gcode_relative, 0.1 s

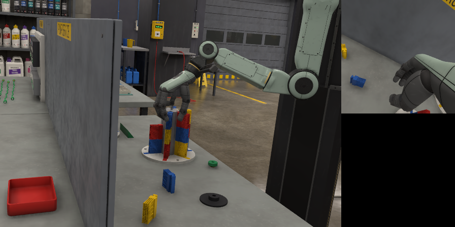R 330 -360 215, 6 8 -100, 76 -65 0, 33, tips 19 30 148, 31 82 150, 8 82 150, -13 48 79. Base. Camera 1351 322 510, -81 -55 -23, -57 82 7

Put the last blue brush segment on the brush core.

G91 G1 X17.1 Y11.8 Z-10.8 A-0.6 B0.5 C2.2 S33.1
